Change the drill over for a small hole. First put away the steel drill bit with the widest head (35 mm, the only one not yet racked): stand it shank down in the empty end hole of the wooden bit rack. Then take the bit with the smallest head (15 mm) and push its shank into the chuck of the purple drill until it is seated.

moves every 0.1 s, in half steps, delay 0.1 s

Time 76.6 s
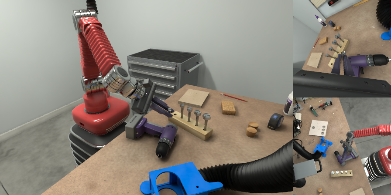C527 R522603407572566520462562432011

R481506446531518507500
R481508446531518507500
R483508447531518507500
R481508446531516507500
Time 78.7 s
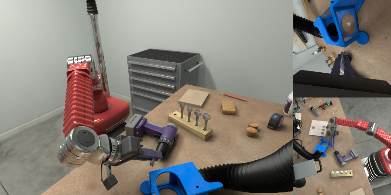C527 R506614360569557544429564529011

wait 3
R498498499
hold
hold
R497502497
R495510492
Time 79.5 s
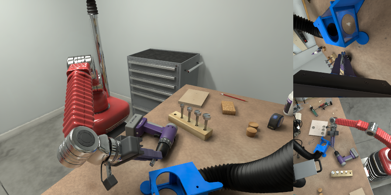C527 R506614360569557544429564529011

R490520486
R485530482503500499500
R485534482
R490534486
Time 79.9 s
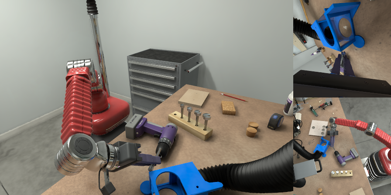C527 R504619357569557544429564529011

R496528492
R499522497
R498514499
R499506502
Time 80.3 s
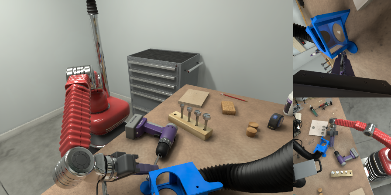C527 R503625355570556544429564529011

R499500502
hold
hold
hold
R501498503500498500500
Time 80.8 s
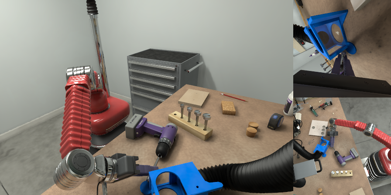C527 R503626355570557544429564529011

hold
R502498505
R502496505
R502498507
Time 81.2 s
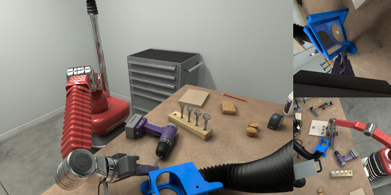C527 R503627356569557545429564529011

R502498507
R502496507
R500496504
hold
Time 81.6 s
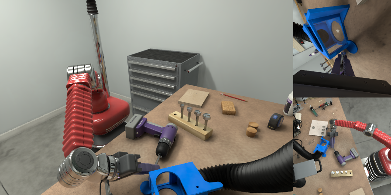C527 R504627357569557545429564529011

hold
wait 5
R500498504
R503498510
R505496515
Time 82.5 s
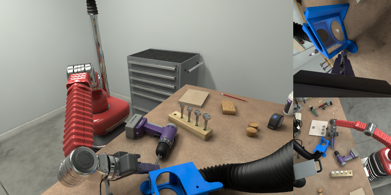C527 R504627358569557545429564529011

R506496519
R506498519
R506498519
R506498517
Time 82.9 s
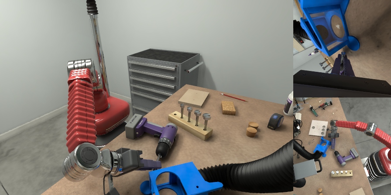C527 R505627361569557545429564529011

R506496513
R504496508
R500498504
R500498506
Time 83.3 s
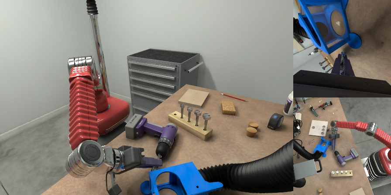C527 R506627364569557544429564529011

hold
R500498504
R500498504
R502498505
hold
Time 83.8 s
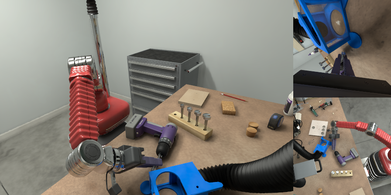C527 R506627364569557544429564529011

R500498504
R500498504
hold
R499498502
R497498497
R496498494
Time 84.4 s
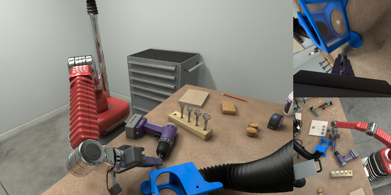C527 R507627364569557545429564529011

R496498494
R498498495
hold
hold
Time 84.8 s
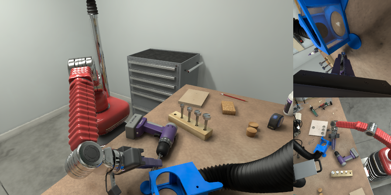C527 R506627363569557545429564529011

hold
R499496502497500501500
R500496504
R502498507
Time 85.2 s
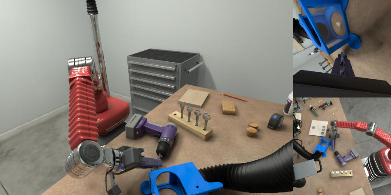C527 R506626363569557544429564528011

R502498507
R500498506
R500498504
R500498504
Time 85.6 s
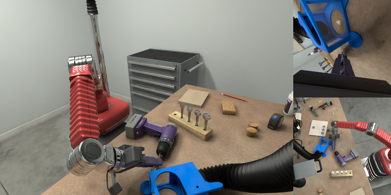C527 R507627364569557544429564528011

hold
hold
R500498504
hold
hold
R500498504
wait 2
R499498502
R498498499
R497498497
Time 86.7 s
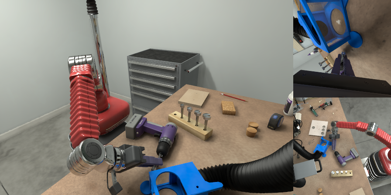C527 R507627364569557544429564528011

R496498492
R496498492500500500500
R496498494
hold
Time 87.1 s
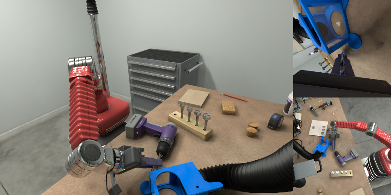C527 R506627363569557544429564528011

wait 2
R499496497
R500496496500498500500
R500498494500496500500
R499498491
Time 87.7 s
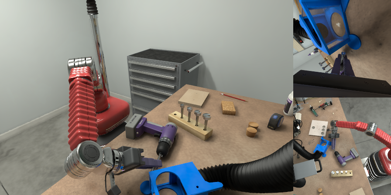C527 R506627362569557545429564528011

R497496486
R495498485
R496498488
R497496490
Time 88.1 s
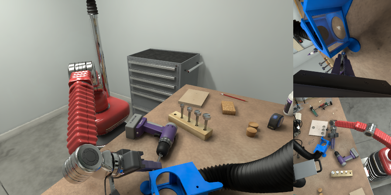C527 R505627360568557546428564527011

hold
hold
hold
R500498504
R501498509
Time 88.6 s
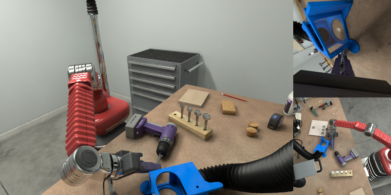C527 R505627358568557546428564527011

R503496514
R506498517500498500500
R506498519
R506498519
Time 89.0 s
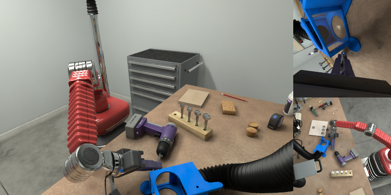C527 R506627361568557546428564527011

R505496515
R504498512
R501496509
hold
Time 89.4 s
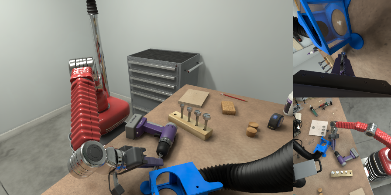C527 R507627364568557546428564527011

R500496504
hold
R501498503
hold
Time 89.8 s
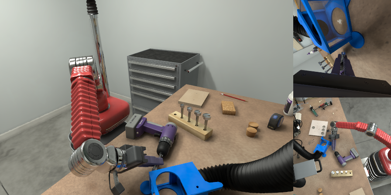C527 R507626365568557546428564527011

hold
R501498503
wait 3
R500498500
R499498497
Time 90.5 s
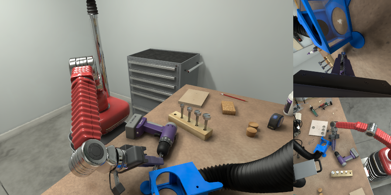C527 R508626365568557546428564527011

R498498495
R495498492
R496498492
R498498495
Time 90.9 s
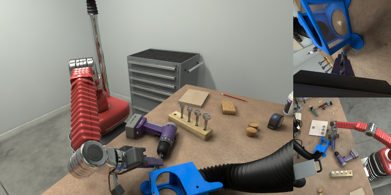C527 R507627364568557546428564527011

hold
hold
hold
R497496497
R496496492
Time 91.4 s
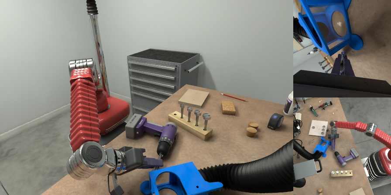C527 R507627363568557546428564527011

R497498486500498500500
R495498483
R494498481
R493498478
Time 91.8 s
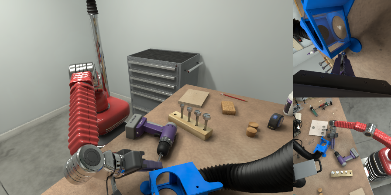C527 R506627360567557547428564526011

R494496481
R494496487
hold
hold
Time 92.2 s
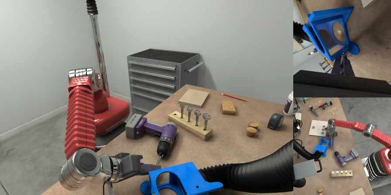C527 R505627356567557547428564526011

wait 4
R499496502
R501496503
R500496504
R502498507
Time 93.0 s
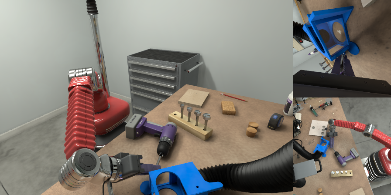C527 R505627357568557547428564526011

R502498507
R502496507
R502496507
hold
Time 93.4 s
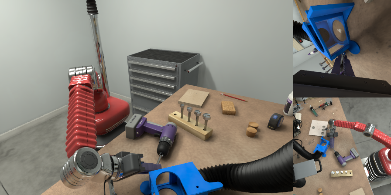C527 R505626358568557547428564526011

hold
hold
R500498506
R502498511
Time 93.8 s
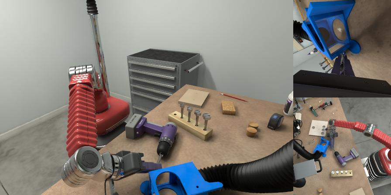C527 R506627358567557547428564526011

R506496517
R507496522
R507498522
R506498519
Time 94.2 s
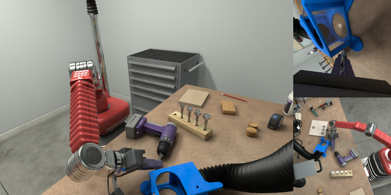C527 R507627362568557547428564526011

R503496514
R501496509
R500496506
R500498504
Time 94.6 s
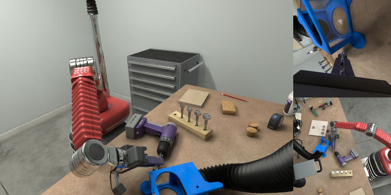C527 R508626365568557546428564526011

hold
R500498504500498500500
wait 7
R498498499
R497498497
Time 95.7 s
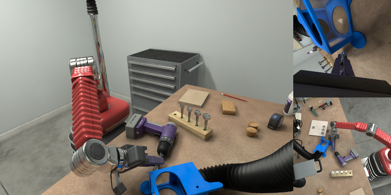C527 R508626365567557547428564526011

R498498495
R498496495
hold
hold
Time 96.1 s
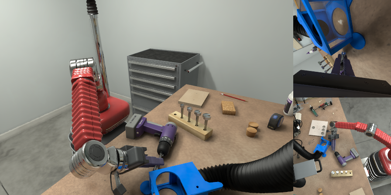C527 R508627364567557547428564525011

hold
R499498497
R498498493
R497498490
R496498492500498500500
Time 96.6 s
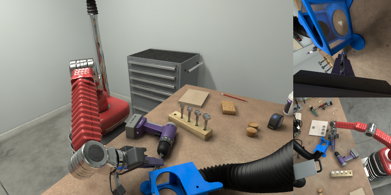C527 R507626363567557547428564525011

R500496500
R503498510
R504498512
R501498513
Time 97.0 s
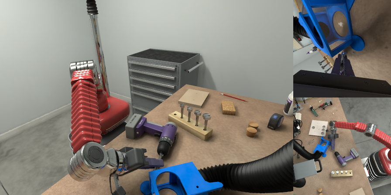C527 R508627363567557547427564525011

R502500511498500499500
R501500509
R502498507
R501498509499500502500
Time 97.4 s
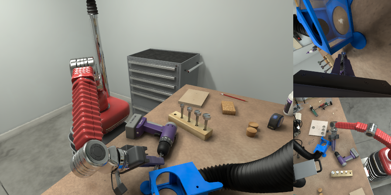C527 R508627365567557547428565525011

R501498509
R499500508
R500500506
hold
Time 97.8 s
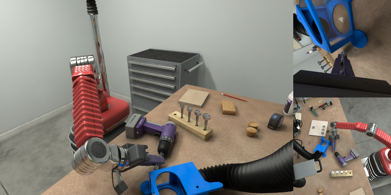C527 R508627366567558546428564525011

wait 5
R500498500
hold
R500498496
R498498493
R496496492
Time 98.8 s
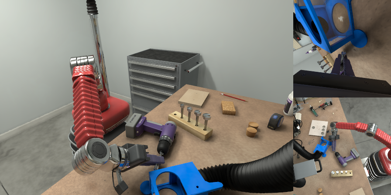C527 R508627366567558547427564525011

R496496494
R498496495
hold
hold
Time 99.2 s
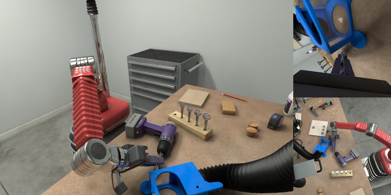C527 R508627366567558547427564525011

hold
R497498497500500500510
R497498497500500500507
R499496497
hold
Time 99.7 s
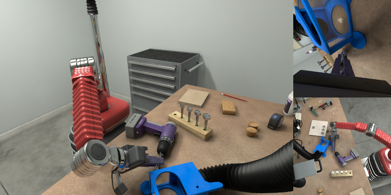C527 R508627366567558547427564525011

R499496497
hold
R496494499
R491490495
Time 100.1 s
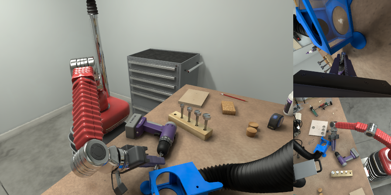C527 R508627365567558547427564525018

R483482489
R475474482
R466460481498500499508
R463450484
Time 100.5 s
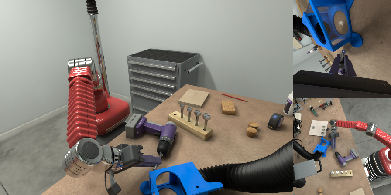C527 R504623362567558547427564525018

R458434493500500500523
R458422504
R459412513500500500536
R460412515
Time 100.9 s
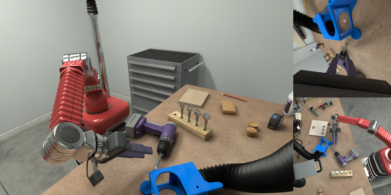C527 R494606362567558546428564525037

R467426514500498500523
R479450511
R489472507
hold
